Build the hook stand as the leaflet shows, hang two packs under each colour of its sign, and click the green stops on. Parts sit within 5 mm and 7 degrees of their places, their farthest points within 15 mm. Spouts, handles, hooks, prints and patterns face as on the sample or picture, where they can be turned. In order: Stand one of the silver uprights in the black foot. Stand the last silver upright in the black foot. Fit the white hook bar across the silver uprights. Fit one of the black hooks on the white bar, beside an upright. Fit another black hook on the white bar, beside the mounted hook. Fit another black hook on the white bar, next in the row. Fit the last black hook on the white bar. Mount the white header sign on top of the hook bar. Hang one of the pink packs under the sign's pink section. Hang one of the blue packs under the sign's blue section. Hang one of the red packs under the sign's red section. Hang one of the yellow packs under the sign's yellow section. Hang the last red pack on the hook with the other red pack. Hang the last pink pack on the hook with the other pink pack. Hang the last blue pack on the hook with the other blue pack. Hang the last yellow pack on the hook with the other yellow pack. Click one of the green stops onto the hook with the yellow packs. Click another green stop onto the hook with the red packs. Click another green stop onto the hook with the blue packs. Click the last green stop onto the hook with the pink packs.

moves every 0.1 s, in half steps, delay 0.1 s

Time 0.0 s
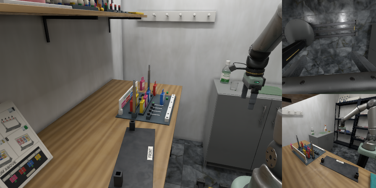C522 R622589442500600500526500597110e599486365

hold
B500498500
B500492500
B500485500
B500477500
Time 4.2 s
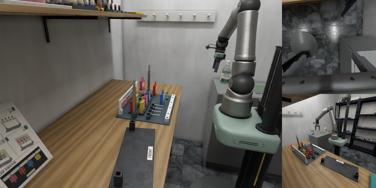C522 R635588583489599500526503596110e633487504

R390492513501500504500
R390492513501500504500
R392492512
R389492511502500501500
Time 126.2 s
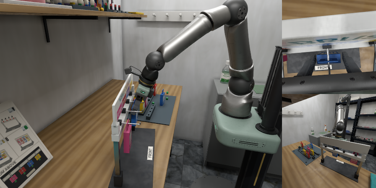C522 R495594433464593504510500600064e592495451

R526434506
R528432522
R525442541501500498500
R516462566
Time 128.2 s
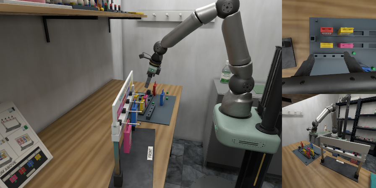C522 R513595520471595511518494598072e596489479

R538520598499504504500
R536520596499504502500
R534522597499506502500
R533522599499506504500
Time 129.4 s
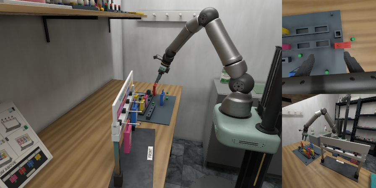C522 R534610584466593511528499596072e589501515

R508514533
R501506514
R499502504
hold
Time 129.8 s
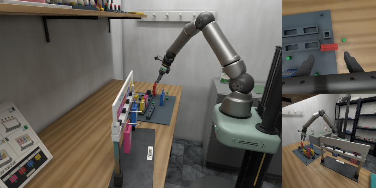C522 R536614593465593511530500596072e589505521

hold
R496508501
R493516504
R489530505
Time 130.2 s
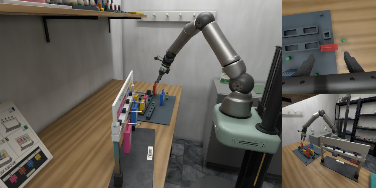C522 R536614593465593511530500596072e588505521

R485542506
R481546507500500502500
R483544506
R489534505e482524513
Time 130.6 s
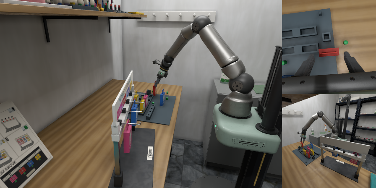C522 R532623594465593511529500596072e585510526

R492522502e485516506
R494510501
hold
hold
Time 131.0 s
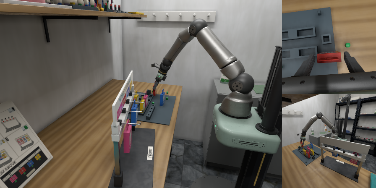C522 R530628595464593511529500596072e582514528

R500500500500500500477
hold
hold
hold
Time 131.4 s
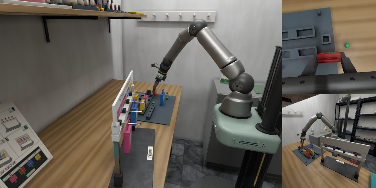C522 R530628595464593511530500596052e582514528

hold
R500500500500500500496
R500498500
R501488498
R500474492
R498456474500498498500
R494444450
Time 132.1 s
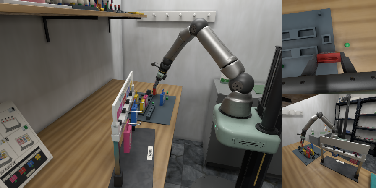C522 R531625594464593511530500596051e583512526

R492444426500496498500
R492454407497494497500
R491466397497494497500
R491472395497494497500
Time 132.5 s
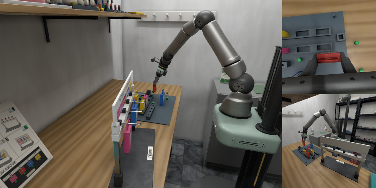C522 R529614579465593510527500596051e586502514

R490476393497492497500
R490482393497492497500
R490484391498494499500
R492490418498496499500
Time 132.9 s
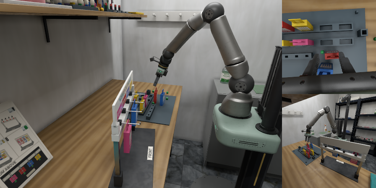C522 R527608555467594506522501598047e592494500

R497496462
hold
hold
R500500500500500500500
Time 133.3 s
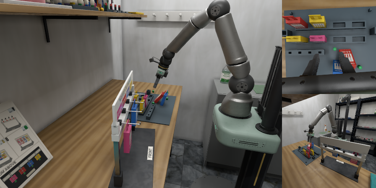C522 R526607544468594505520502598047e594492494

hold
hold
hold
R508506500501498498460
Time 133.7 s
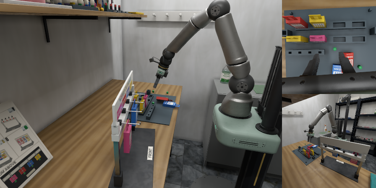C522 R526607544468594505520502598047e594492494

R520514499501494494460
R540526496501486487460
R561538495503480481486
R577550495502476475500
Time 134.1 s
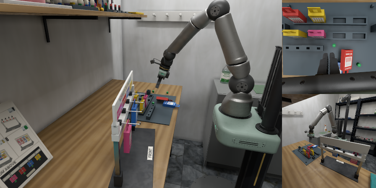C522 R531610544472596504515500599001e594492495

R585558495501474471500
R577562495499476471500
R557560496498478476500
R534548498498484482500
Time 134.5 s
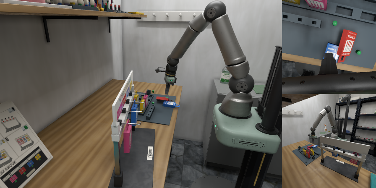C522 R548622543491600502496498600000e590494497

R516530498500492490500
R506514499
hold
hold
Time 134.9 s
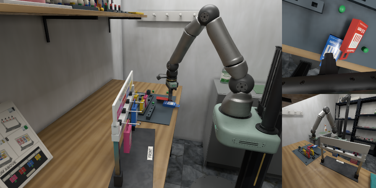C522 R553630543500600501488499599000e585498500

hold
R500512500
R500524500
R500534500
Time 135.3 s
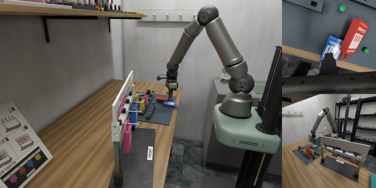C522 R553632543500600501488499599000e584498500

R500536500498498500500
R500530500
R498518500500500500500
R494508491
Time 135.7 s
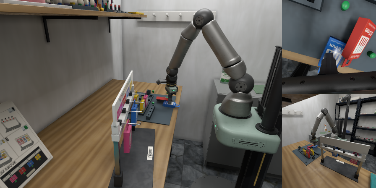C522 R553638543500600500487500599000e581502505

R489504480
R482504469
R479504464
R478504462
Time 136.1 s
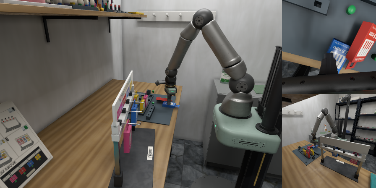C522 R551639539500600501488499599000e579502503

R478504462
R482504467
R486504475
R488502486
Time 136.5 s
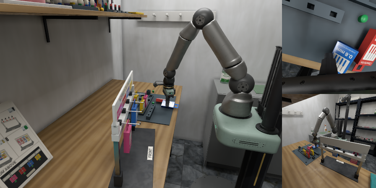C522 R547638531500600501488499599000e578502498

R493492498
R500476500e511488485
R502468500
R500474500
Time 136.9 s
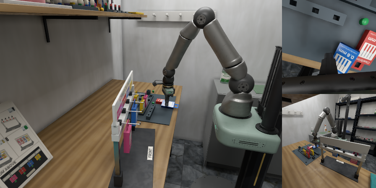C522 R546635530500600500487500599000e578501495

R500484502
R498492500
hold
hold
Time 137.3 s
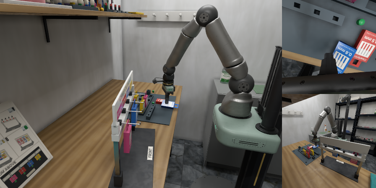C522 R546632530500600500487500599000e581498493

hold
R500500502500504500500
R499498506500510502500
R499498511501520504500
R499498513501530504500
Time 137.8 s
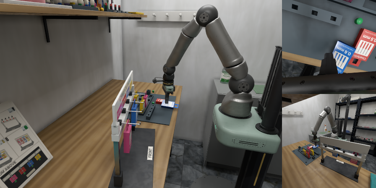C522 R545632531499600500491500600000e581498493

R498496515501540506500
R496492516500546510500
R497492513500550510500
R499492513499552511500
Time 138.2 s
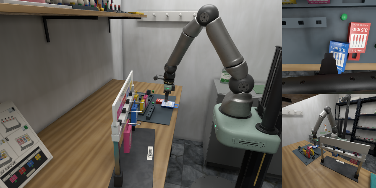C522 R545631534493600502524500597000e582498493

R496492509499552513500
R499490511497554513500
R498490507497552511500
R498492507495552512500
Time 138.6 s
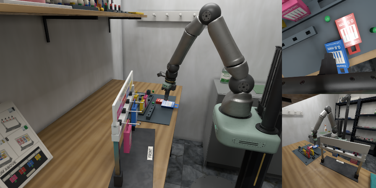C522 R544629536486599504561505579000e584496493

R497492505495552514500
R498492507493552514540
R497492505491550515540
R497494503491550513540
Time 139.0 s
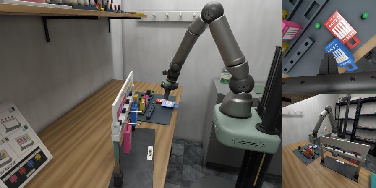C522 R544627537479598507583514553000e587495493

R497496503491552513540
R497496503489550513532e506496501
R497496505489550515500
R497498503487550515500
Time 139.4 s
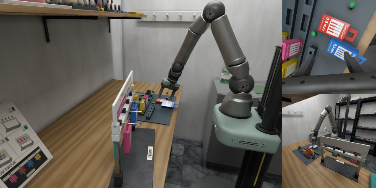C522 R543626538471595509595528512072e588494493

R499500502487550514500
R497500505485550514500
R497502503485548514500
R497504505483548514500
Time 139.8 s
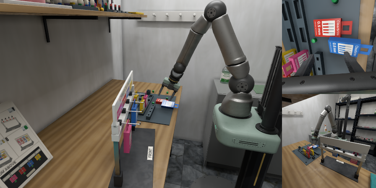C522 R542626539465593511589537472072e591493496

R497504505482548513500
R498504509482550513500
R498502509481548513500
R499502511481548513500
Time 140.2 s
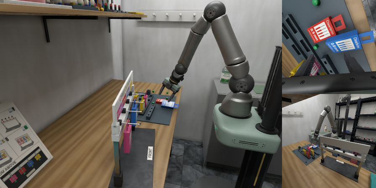C522 R542627541460591513567538437072e591494498

R499502515481548513500
R500502518481548513500
R502498524478548512500
R503496528478546512500
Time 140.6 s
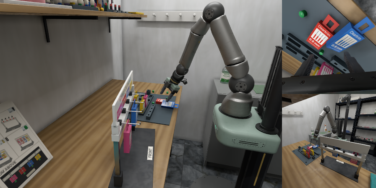C522 R542627544457589514535531412072e591495500

R503498530478546512500
R501500531478548510500
R498504533478546510500
R494508534478544510500
